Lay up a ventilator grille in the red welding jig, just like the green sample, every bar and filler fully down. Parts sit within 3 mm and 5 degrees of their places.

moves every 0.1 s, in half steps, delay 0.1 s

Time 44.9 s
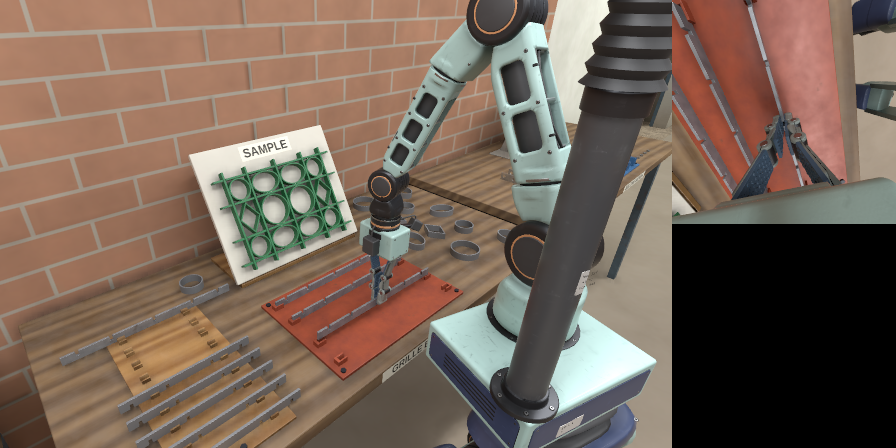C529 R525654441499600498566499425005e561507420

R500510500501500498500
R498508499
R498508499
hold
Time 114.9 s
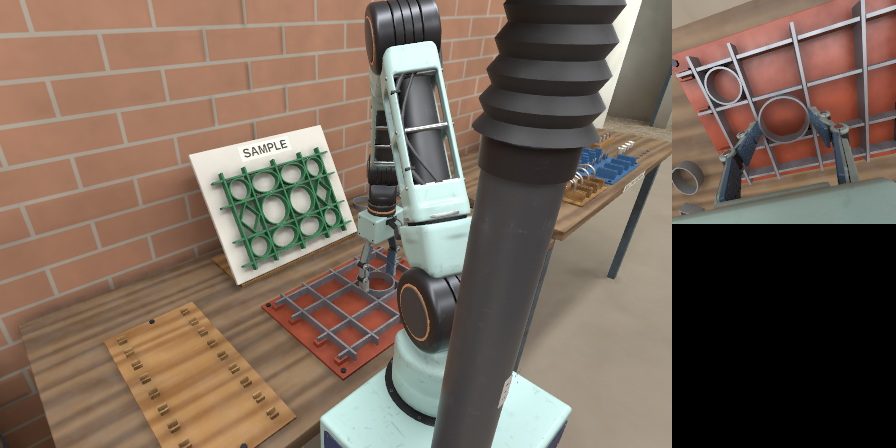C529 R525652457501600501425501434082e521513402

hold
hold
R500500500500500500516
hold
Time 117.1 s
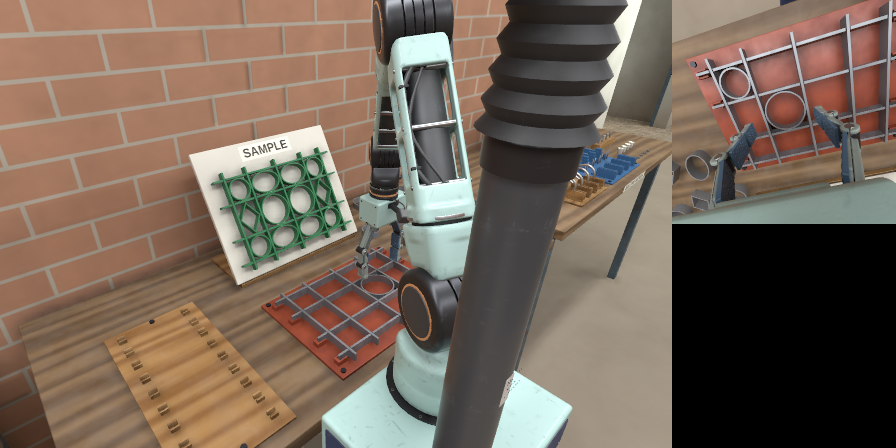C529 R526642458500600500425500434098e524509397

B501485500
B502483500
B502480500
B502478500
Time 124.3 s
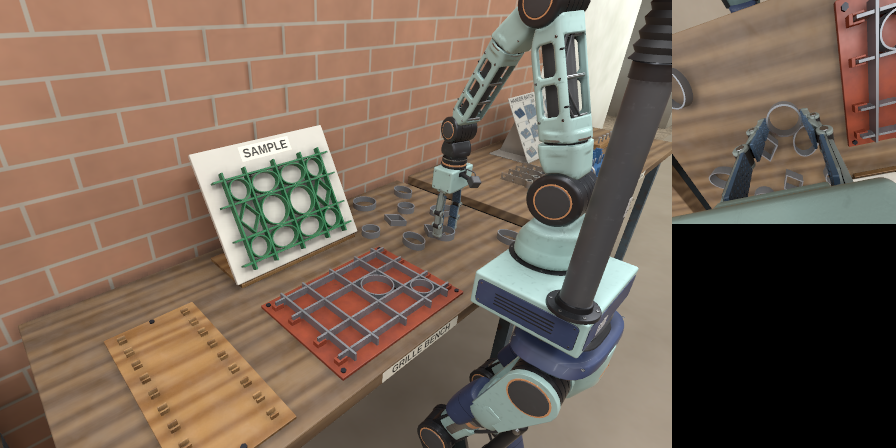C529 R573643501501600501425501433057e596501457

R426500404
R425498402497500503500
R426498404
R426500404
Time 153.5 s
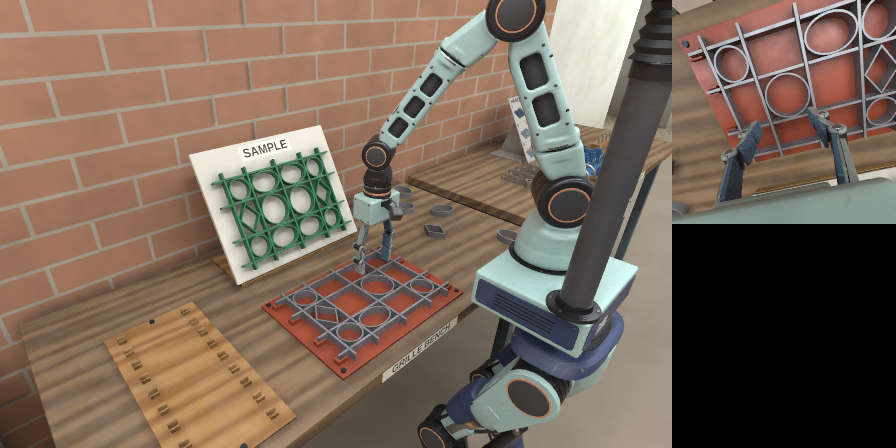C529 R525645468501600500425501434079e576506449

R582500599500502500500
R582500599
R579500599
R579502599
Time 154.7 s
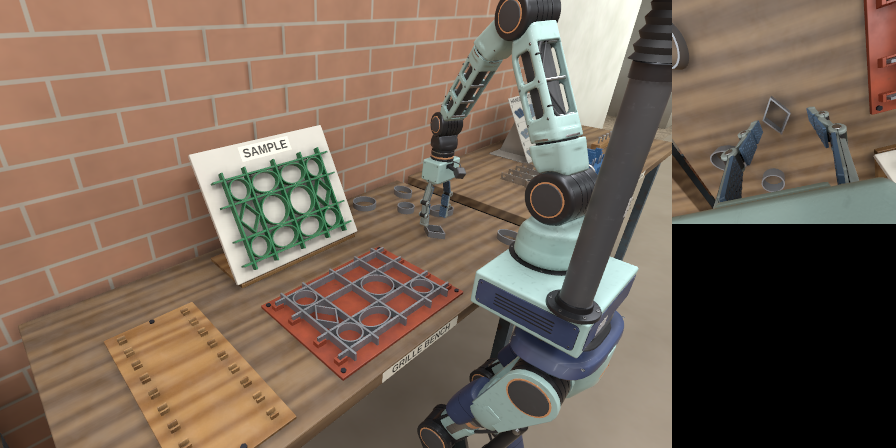C529 R575647529500600499424499435079e592509477

hold
hold
hold
R499516499
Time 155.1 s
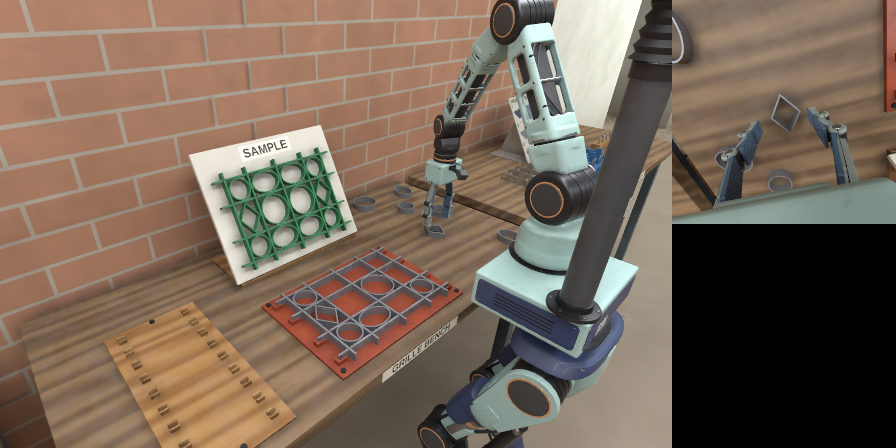C529 R577649532500600500424500435079e591510479

R496532496
R496534496
R499526499
R501514499
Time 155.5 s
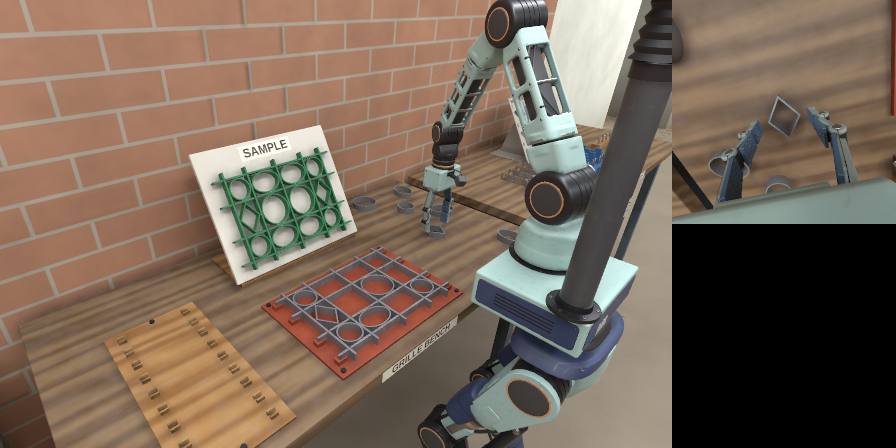C529 R576654531500600500424500435079e590512482

R500506500501502501469
hold
R500498500500500500500
hold
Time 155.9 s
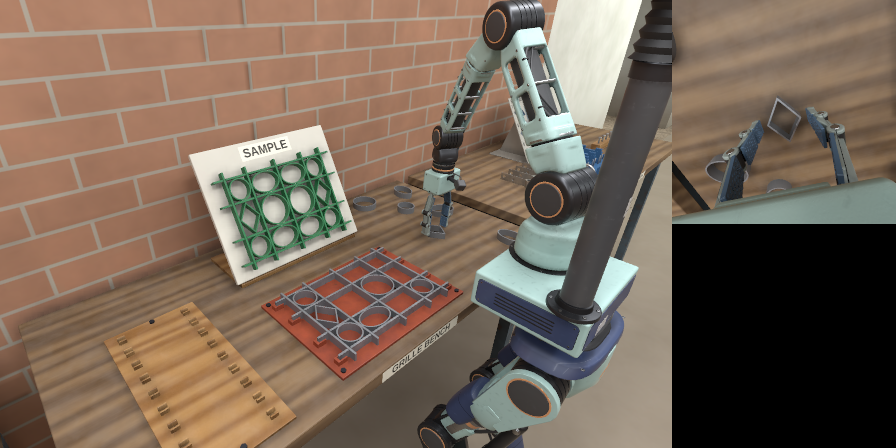C529 R576656531500600500423500436066e589513483

R500500500
hold
R500496500
R499472499
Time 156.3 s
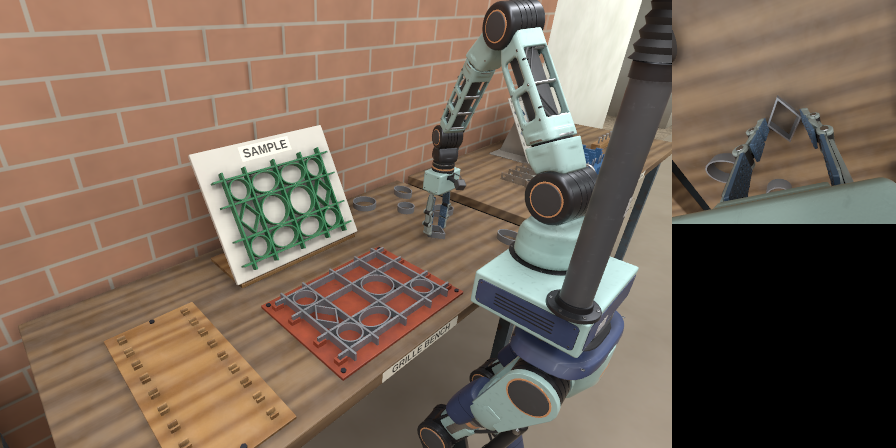C529 R576656531500600500423500436057e589513483

R493446490
R475440457
R455452423
R440472401
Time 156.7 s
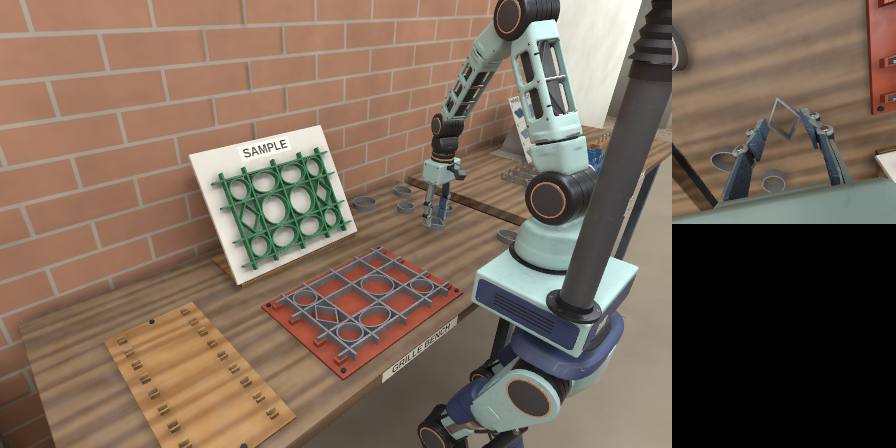C529 R571645522500600501423500436057e592506470

R435490392500498500500
R434500389
R433502388497498500500
R433500388497498500500
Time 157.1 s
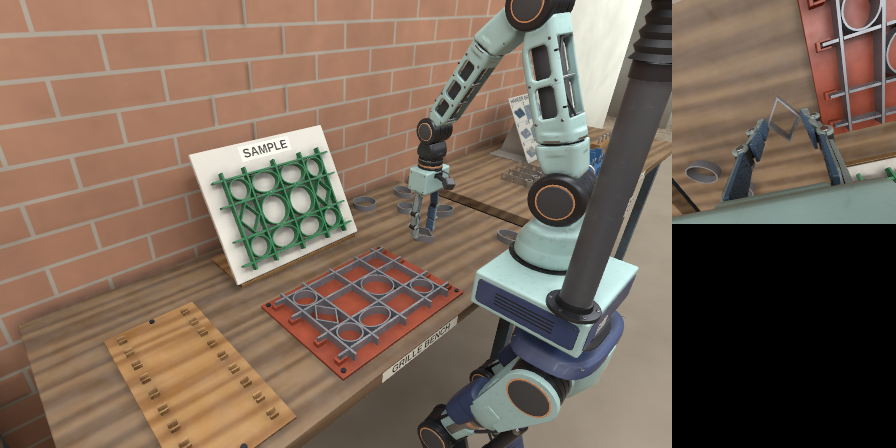C529 R557644498501600501424501435057e590503458

R434500389
R437504395499498501500
R443510406
R458518431
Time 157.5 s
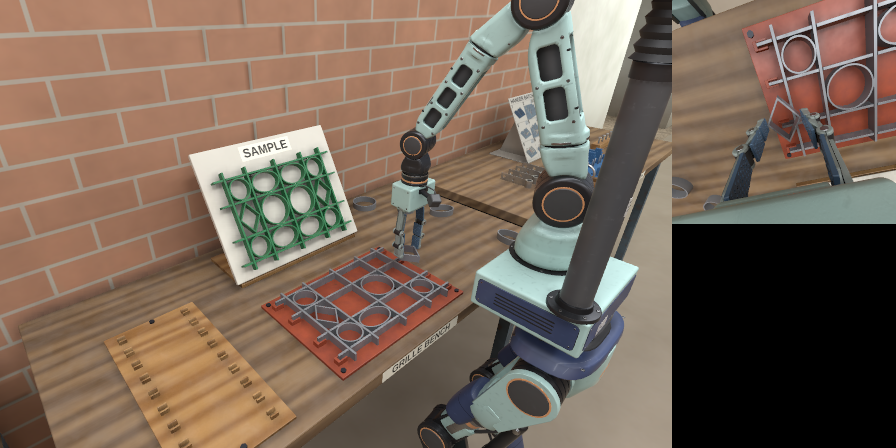C529 R545644478501600502425502434057e588502452

R472522457
R487516479
R494504494
hold
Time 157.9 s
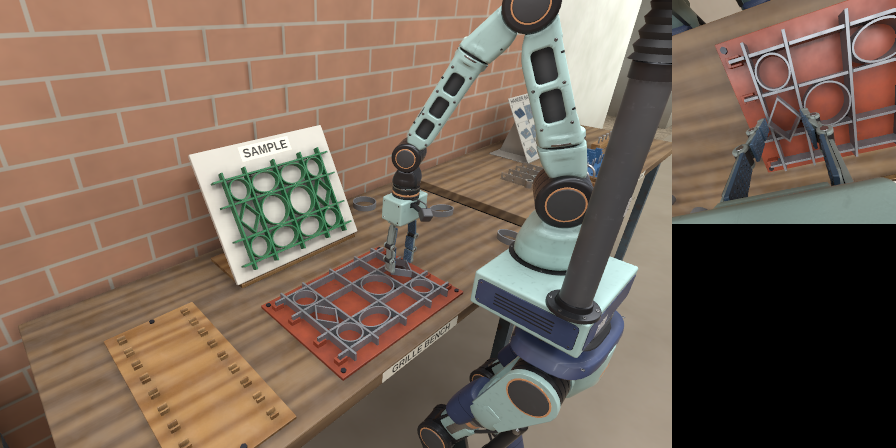C529 R540648470501600501425501434057e583503450

hold
R500500500
R499502499
R499506499499500499500
R500508500
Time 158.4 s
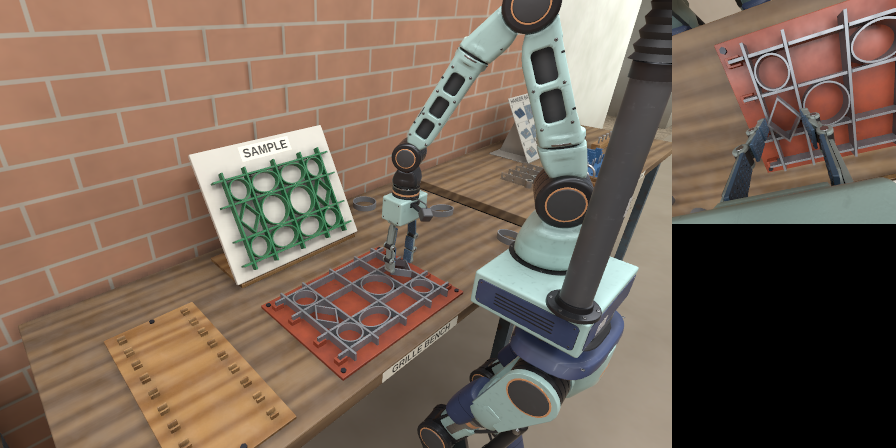C529 R540648469500600501425501434057e582504450

R500508500
R501508499
R500508500
R500508500
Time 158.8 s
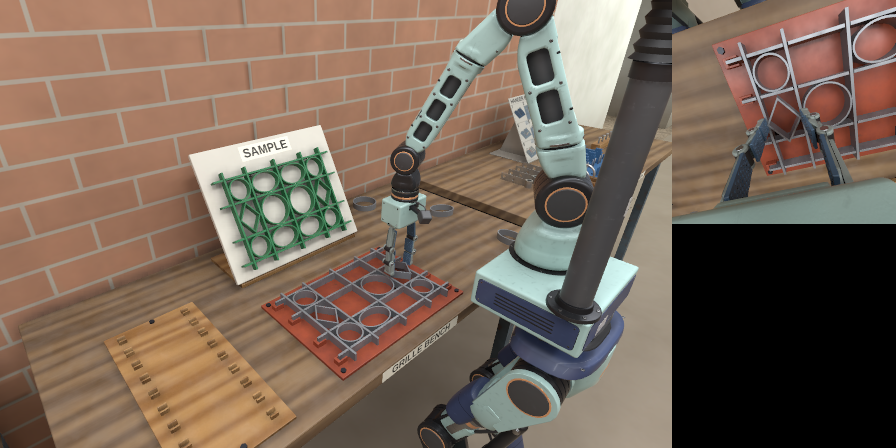C529 R540650469501600500425501434057e580504451

R500508500
R500508500
R500508500
hold
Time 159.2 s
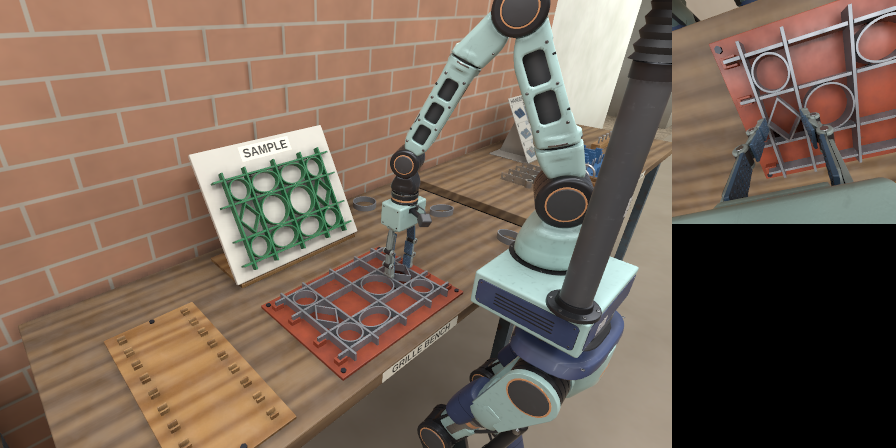C529 R540652469501600500425501434057e579505452

hold
hold
R500500500500500500516
hold
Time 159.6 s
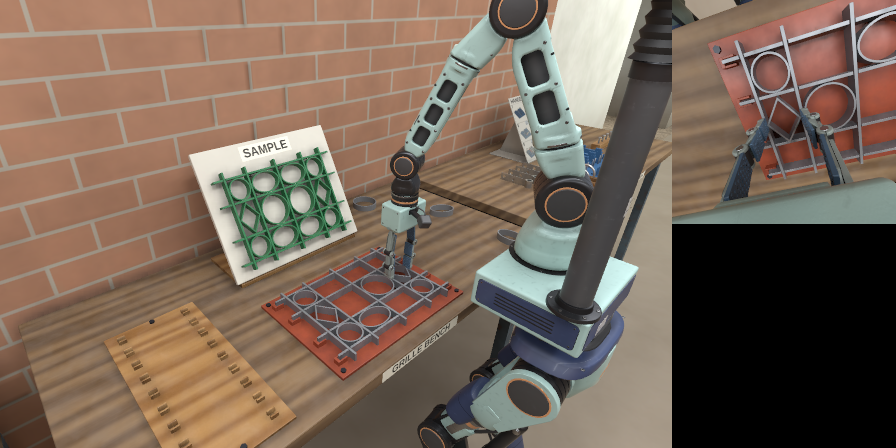C529 R540652469501600500425501434057e578505452

hold
hold
hold
hold
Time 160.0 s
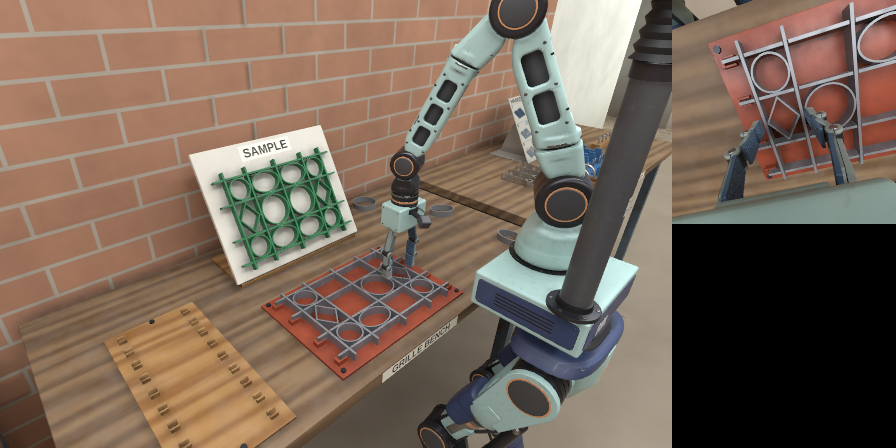C529 R540652469501600500425501434073e578505452

R502488510
R505466524
R512458554
R519470590
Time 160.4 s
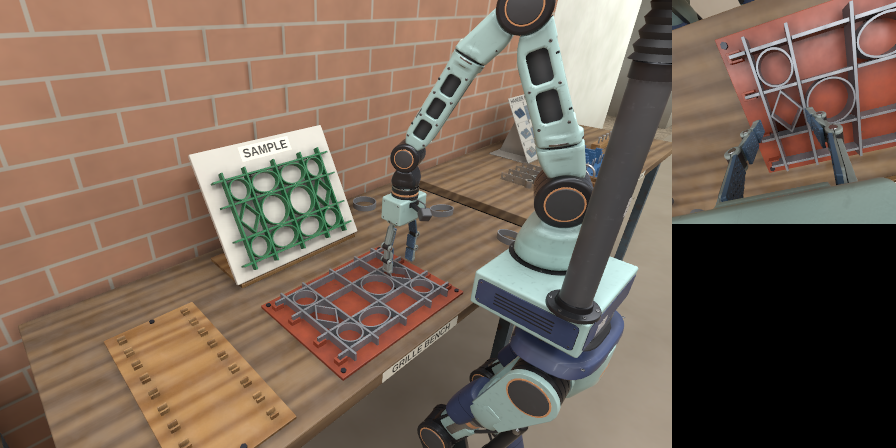C529 R541646475501600500425501434073e584503452

R522486616500500500506
R526496625
R526500628
R526502628
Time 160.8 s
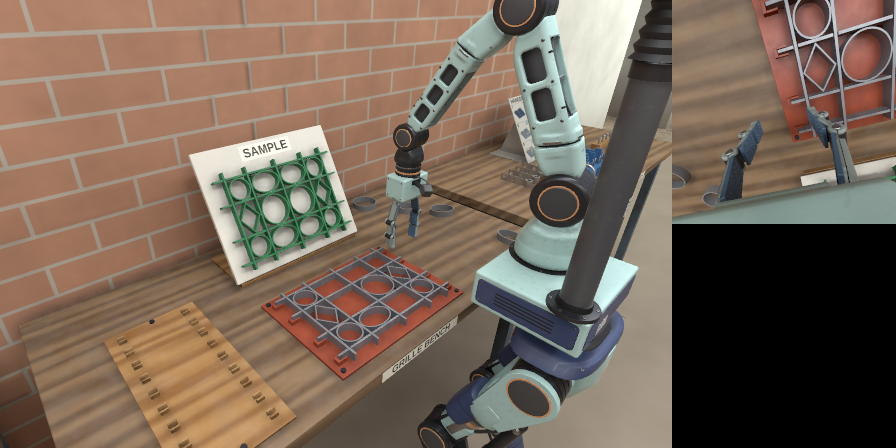C529 R546645498500600499425500434079e584505459

R526500625
R528500627
R526500625
R525500630
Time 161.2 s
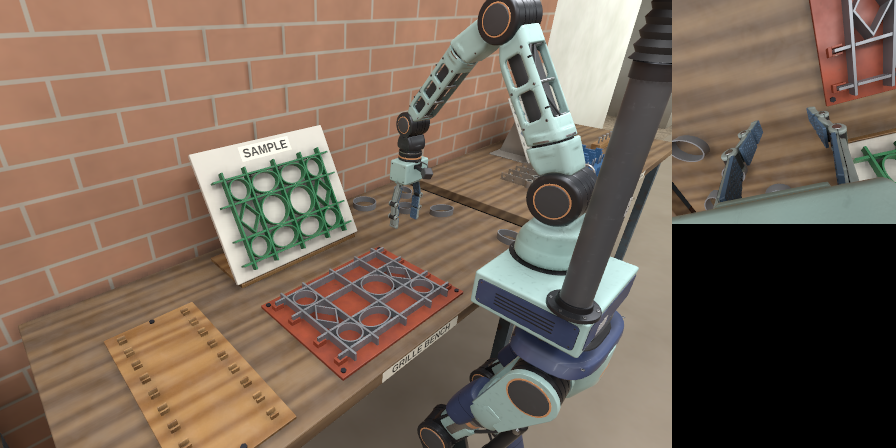C529 R552645529500600499425500434079e583512477

R525500627
R525500627
R525502621
R523506617
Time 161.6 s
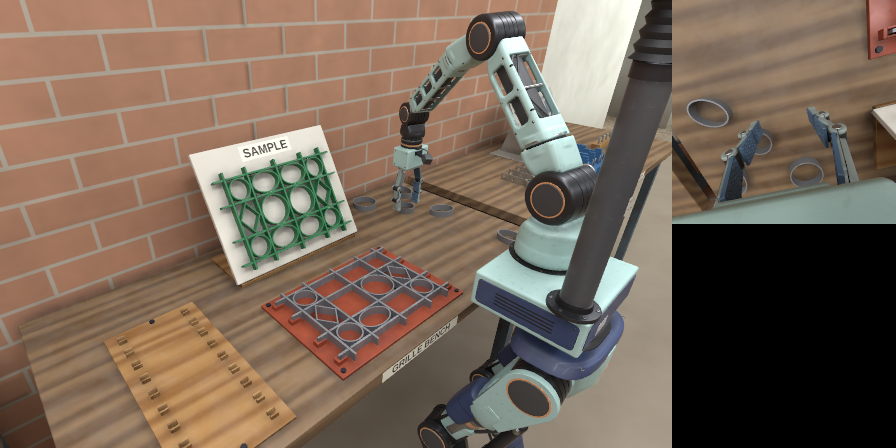C529 R557645557500600499425500434079e583522492

R520514597
R514522569
R506520539504498501500
R502510516
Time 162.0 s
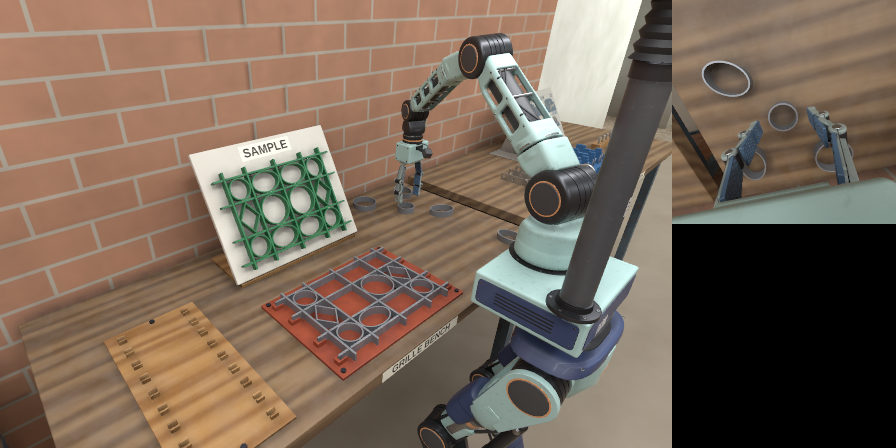C529 R561649573500600499425500433079e584531503

R500500503501500501500
hold
hold
R497518497
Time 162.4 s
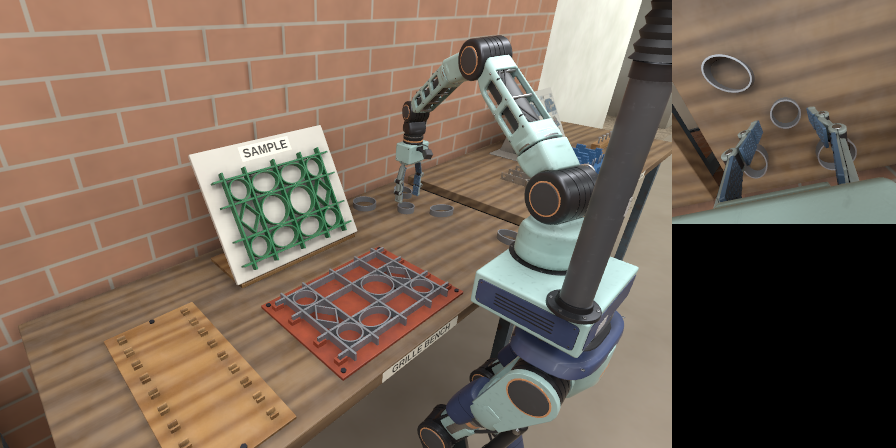C529 R561649573499600500425499433079e584531503

R494532497501500499500
R496536499
R499526499
R501516499
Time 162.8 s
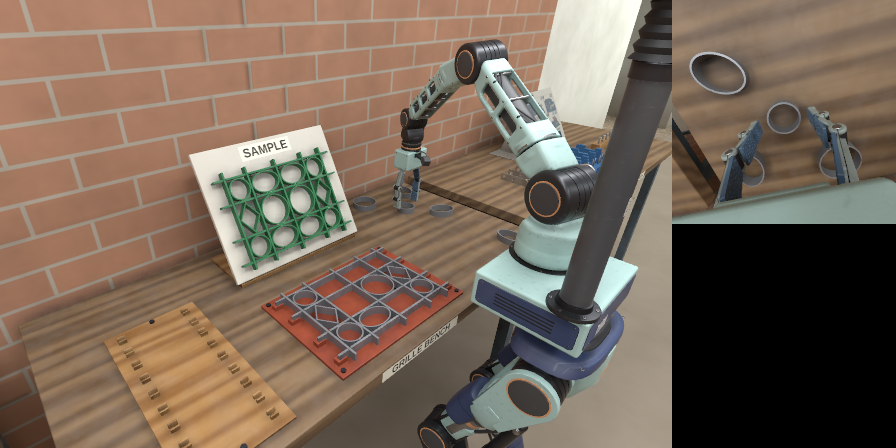C529 R560655573500600500425500433079e583534504

R500504500500500500469
hold
hold
hold
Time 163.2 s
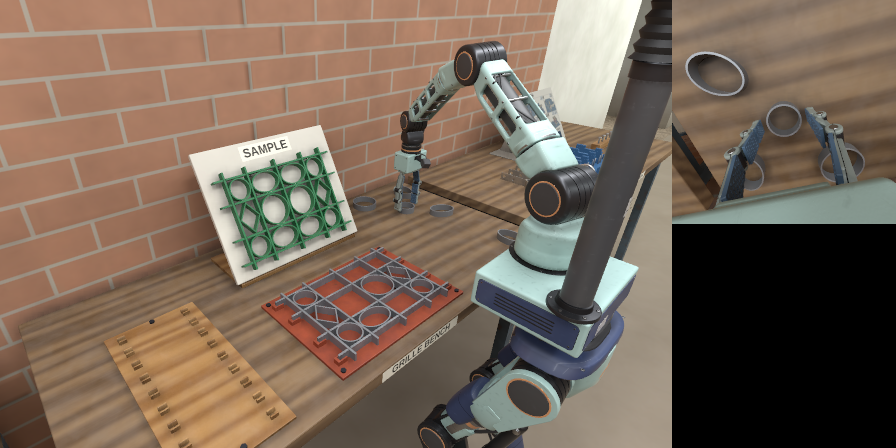C529 R560656573500600500425500433062e583535505

hold
hold
R500496500
R499472499
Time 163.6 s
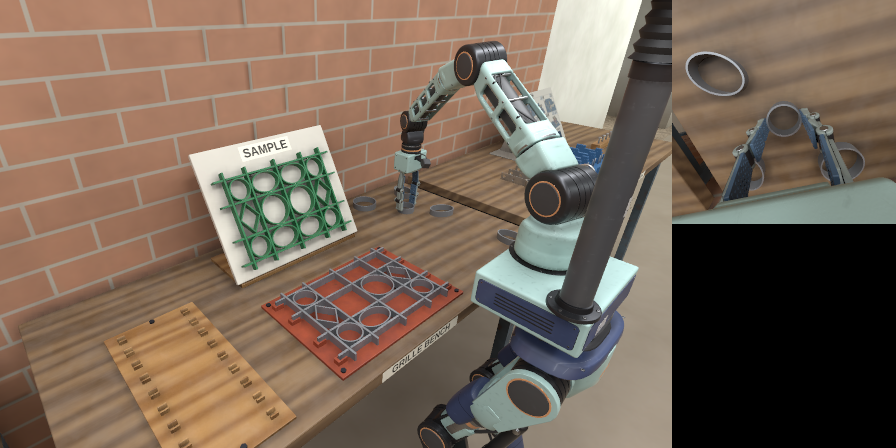C529 R560656573500600500425500433057e583535505

R497448492
R485440461
R472450423
R462470399
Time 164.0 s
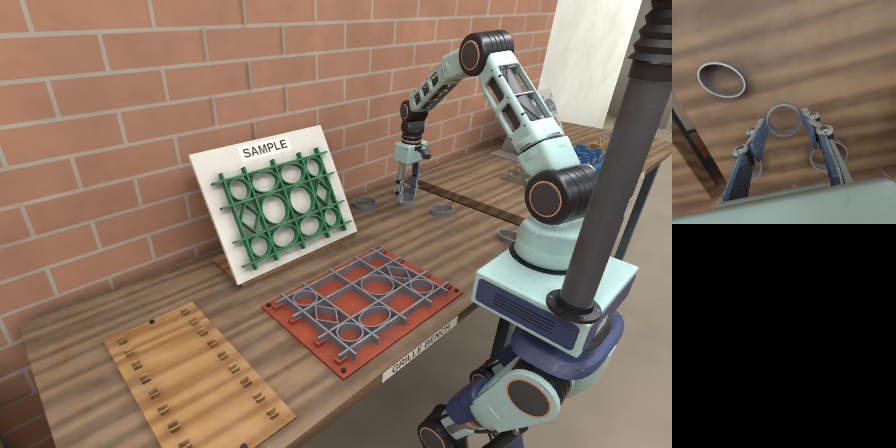C529 R557645564500600501425500433057e583525496

R457488386
R457498383
R456500382
R457500383
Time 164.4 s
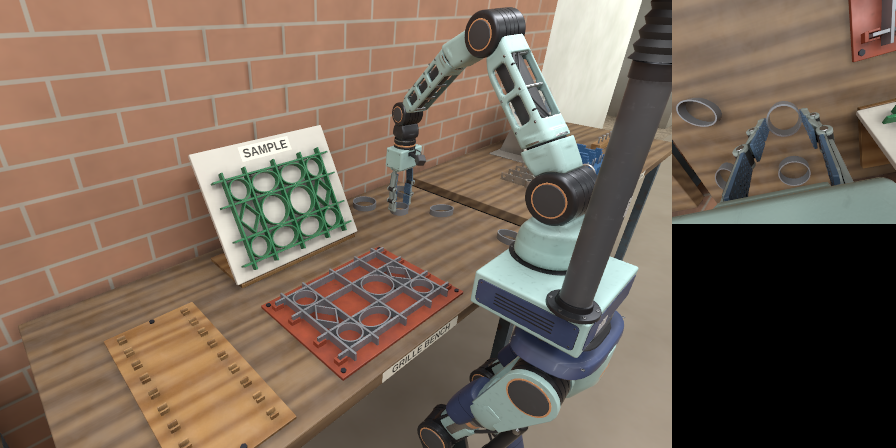C529 R548643539500600501425501433057e581515481

R457500383
R456500385
R454500383
R456500382499500501500
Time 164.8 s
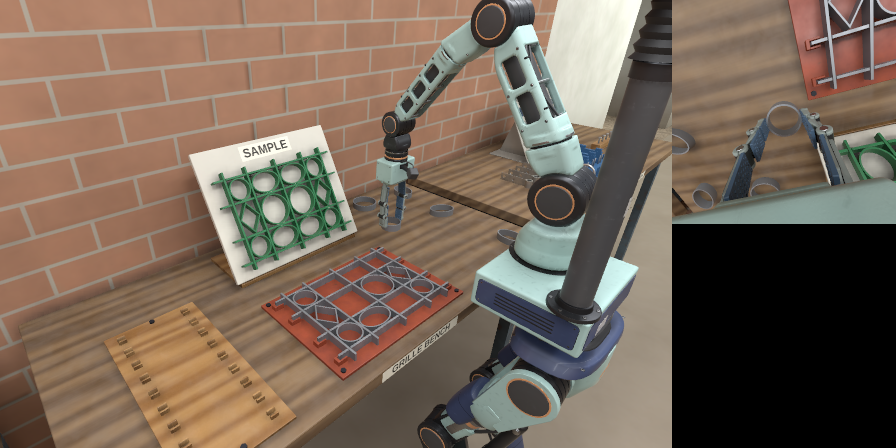C529 R539643517501600501425501433057e579511471

R457500386
R460504392
R463508403497500500500
R472516428
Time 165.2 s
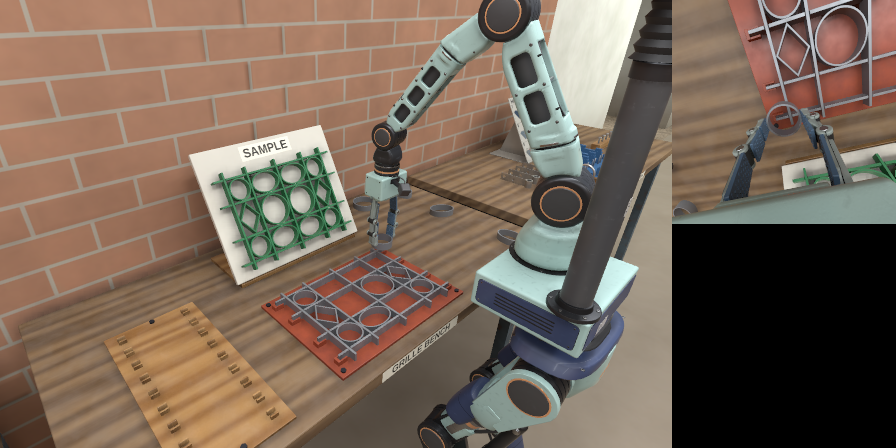C529 R529644490500600501425501434057e577507458

R484520456
R493516479
R498506493
hold
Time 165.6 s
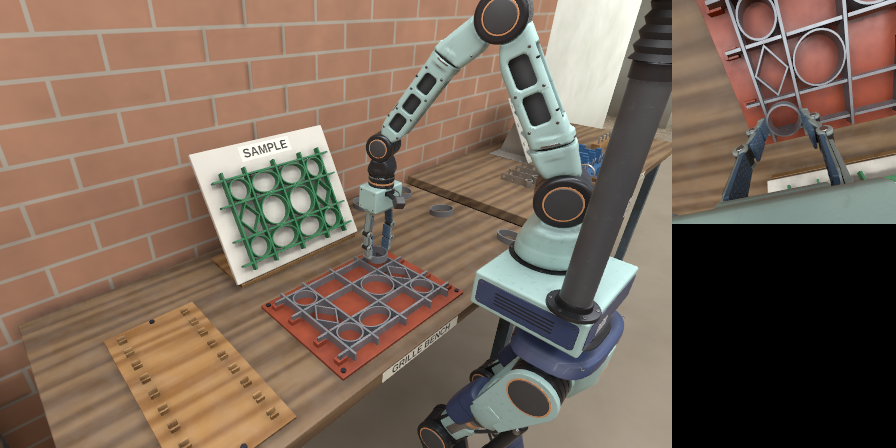C529 R527647484500600500425500433057e575508457

hold
hold
R499502501
R499506501500500497500
R500508500
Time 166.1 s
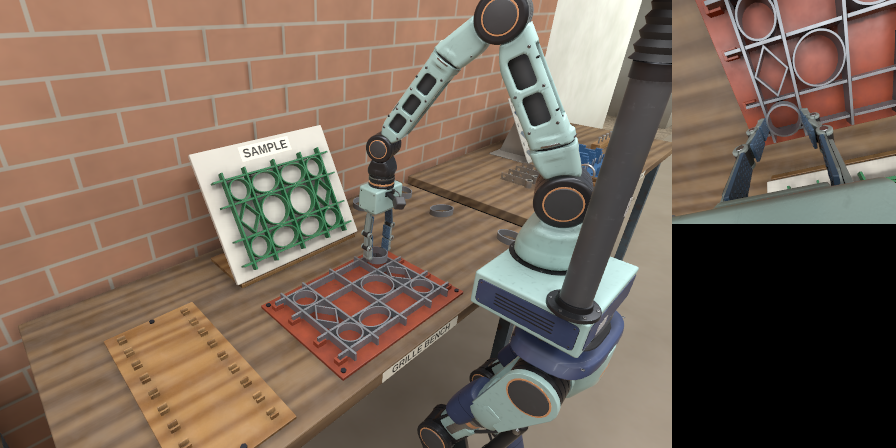C529 R527648484501600500425501434057e574509457

R500508500
R500508500
R500510500
R500510500
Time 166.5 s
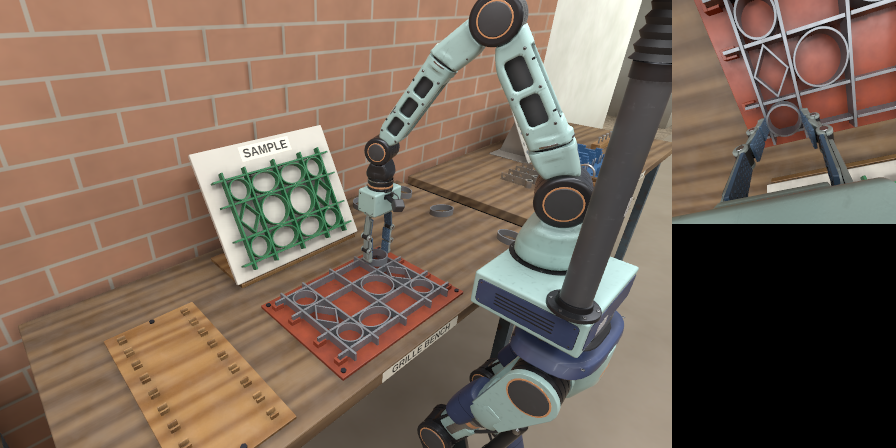C529 R527650484501600500425501433057e573509458

R500508500
R500508500
R500508500
hold
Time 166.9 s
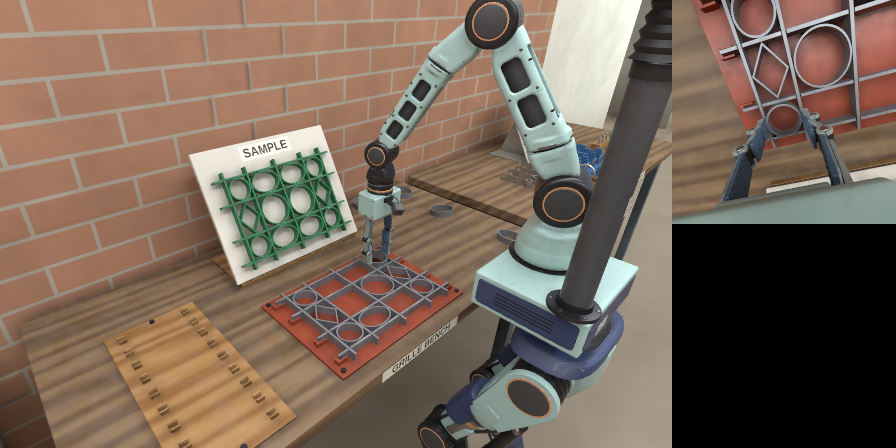C529 R527652484501600500425501433057e571510458

hold
hold
R500500500500500500517
hold
hold
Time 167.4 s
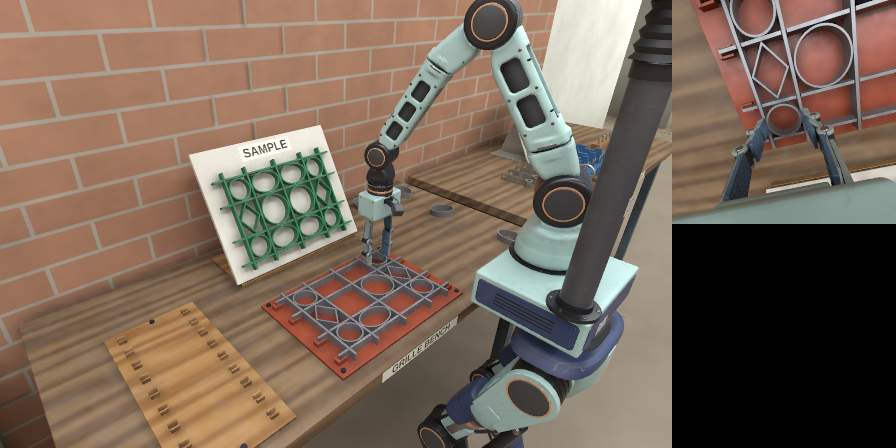C529 R527652484501600500425501433062e571510459

hold
hold
hold
R502488507500500500531
R503468520
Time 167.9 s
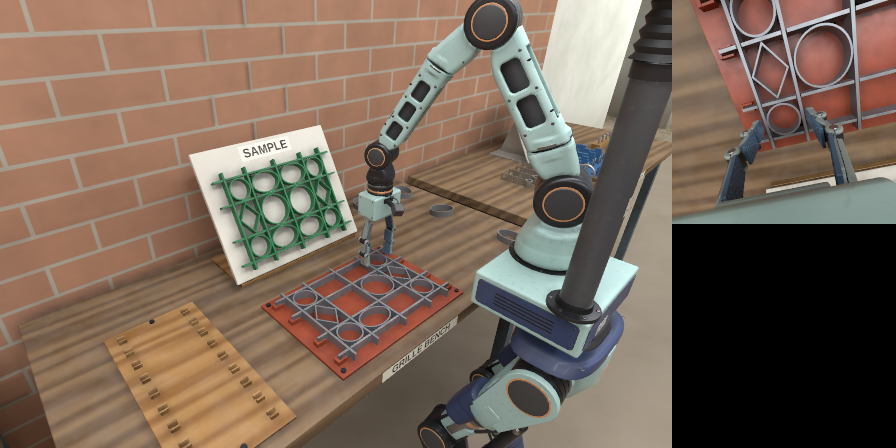C529 R527652484501600500425501433074e571510459

R508460549
R511472583e512500520
R515488609
R515496620
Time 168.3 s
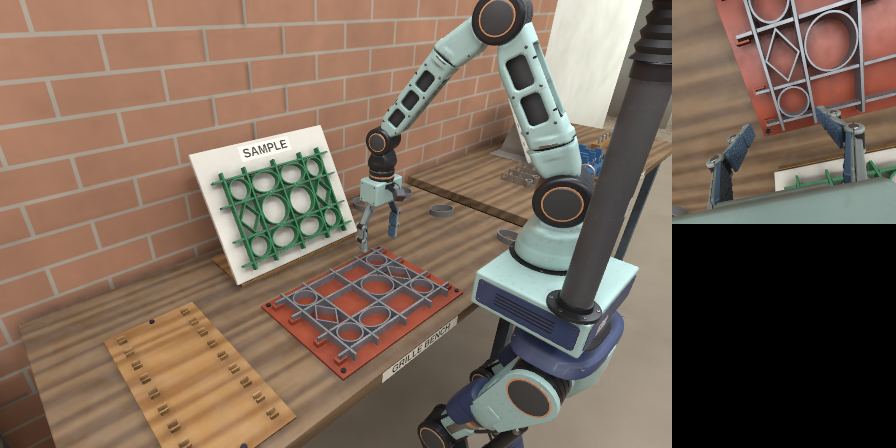C529 R529645497501600500425501433105e574510463

R513500621
R508502622
R502502622
R498500620
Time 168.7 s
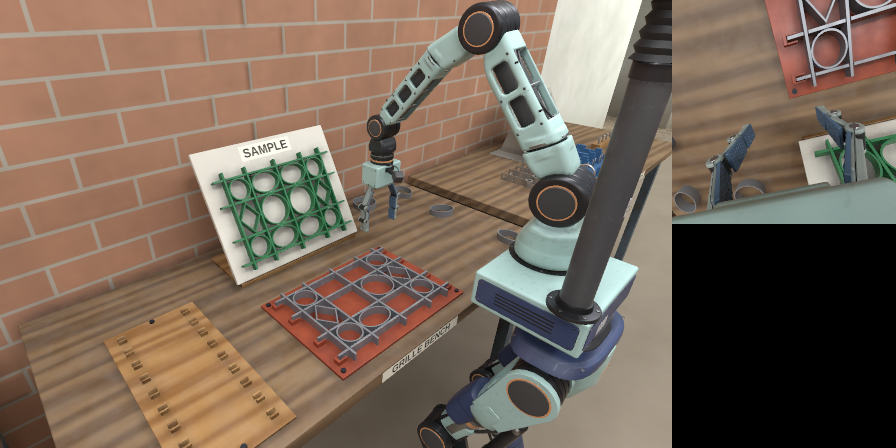C529 R531645524501600499425500433105e572517477

R495500620
R491500619503500503500
R488502619
R485500622
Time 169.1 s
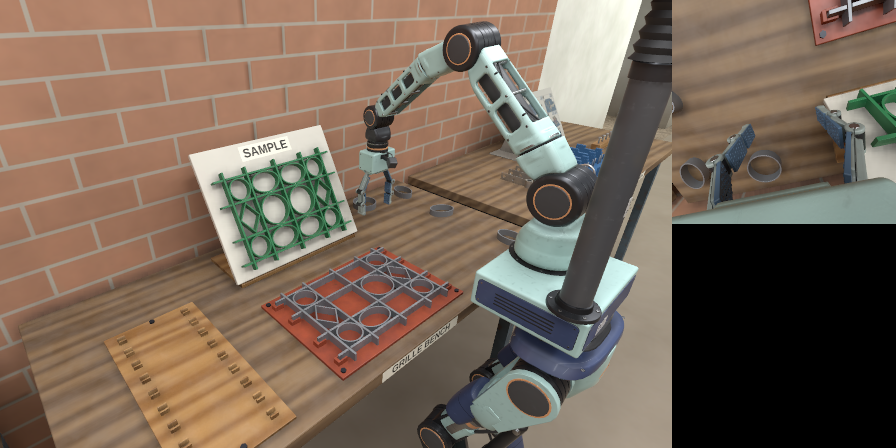C529 R529645550500600499425500433105e570529491

R484504618
R483506609
R486512589
R490520565
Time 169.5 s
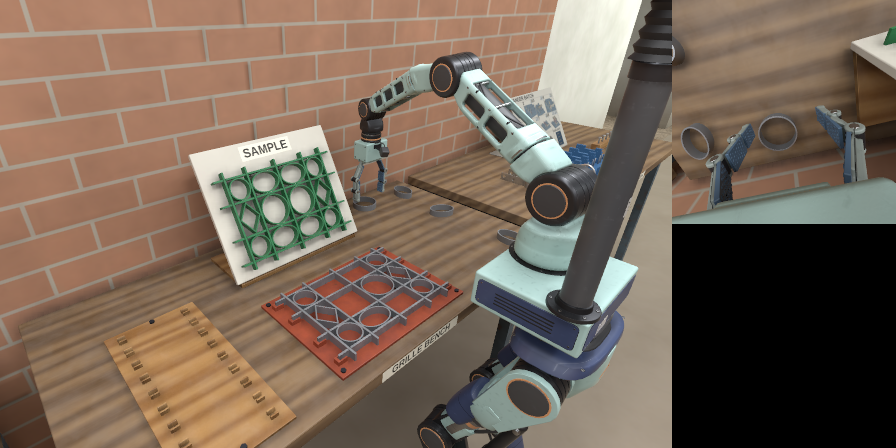C529 R526646574500600499425500433105e568548505

R494520538
hold
hold
hold
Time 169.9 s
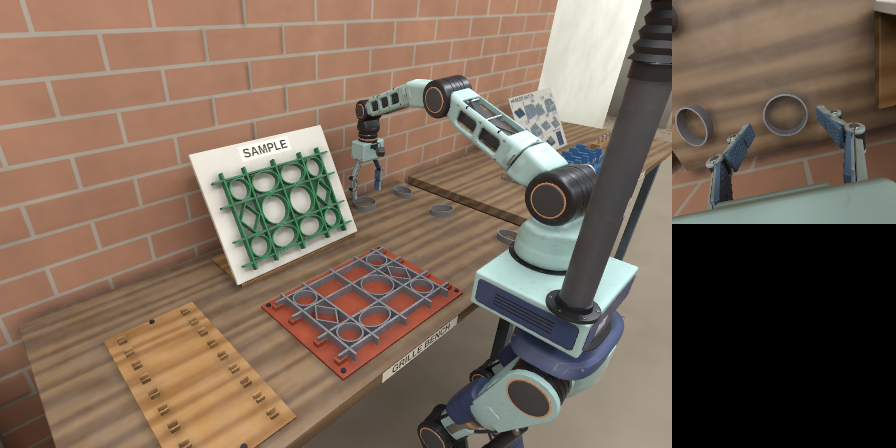C529 R525650581500600500425500433105e567554508

hold
R499518501
R496534501
R496538501
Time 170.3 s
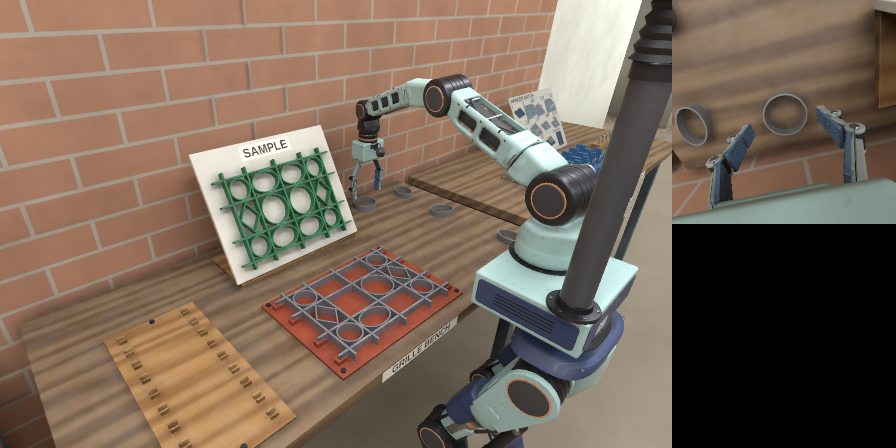C529 R525651581500600500425500433105e567554508

R497528500
hold
R500504500500500500469
hold
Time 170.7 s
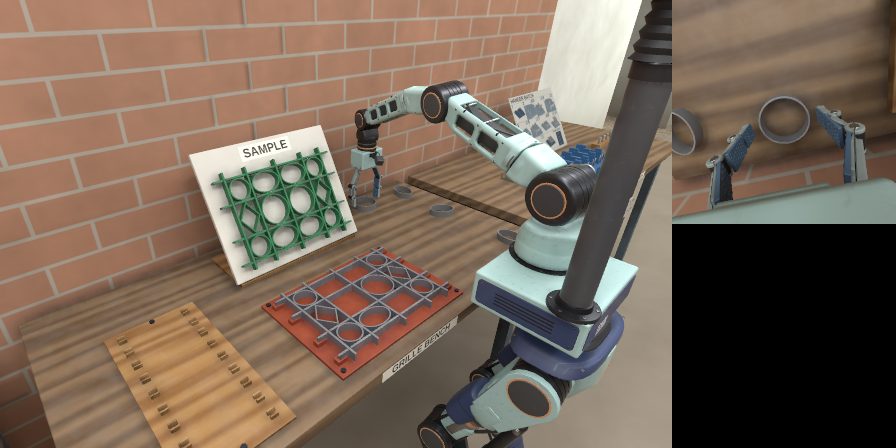C529 R525657581500600500425500433105e566558509

hold
hold
hold
hold
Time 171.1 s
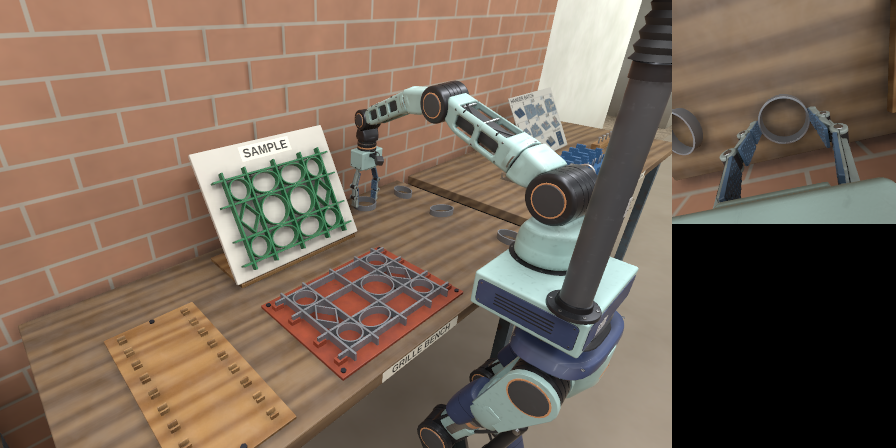C529 R525657581500600500425500433082e566558509

R500496500
R500474500500500500491
R501448493
R508440463
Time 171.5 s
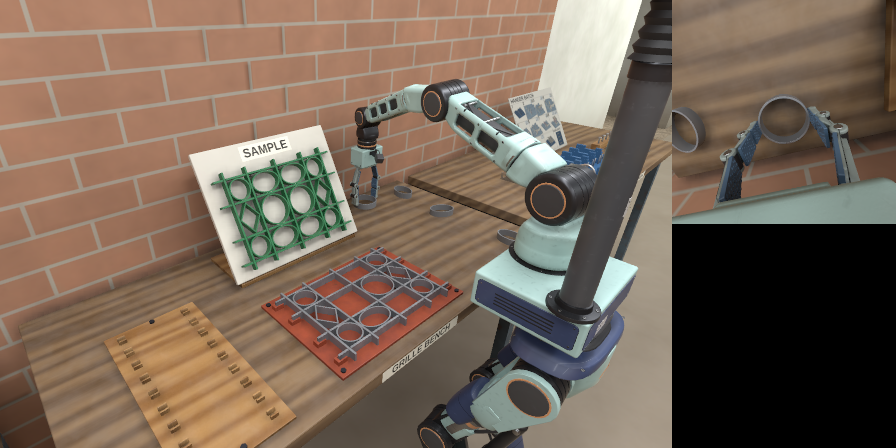C529 R525652581500600500425500433081e567554508

R516448426
R521468398
R524488386
R516500382
